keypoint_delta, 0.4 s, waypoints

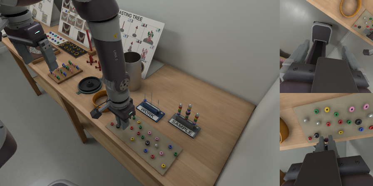R -69 530 372, 0 100 0, 75 0 -66, 13. L -321 299 448, 0 100 0, 93 0 -37, 94. Base. Camera 592, -1 70 71, 100 1 0

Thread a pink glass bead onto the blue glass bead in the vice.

R534450562503499497496499503 L500500500 B500500500
